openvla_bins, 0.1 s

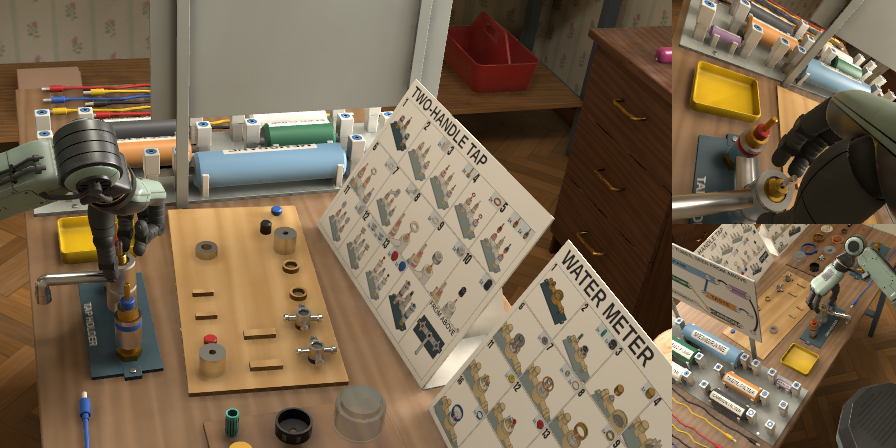R -296 44 1354, -9 83 55, 23 -52 82, 47, tips 19 23 149, 31 89 150, 8 89 150, -13 48 79. Base. Camera 929, 9 -83 -55

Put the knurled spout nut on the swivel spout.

129 120 123 128 128 128 105 128 128 128 128 128 128 128 128 128 128 128 128 128 128 128
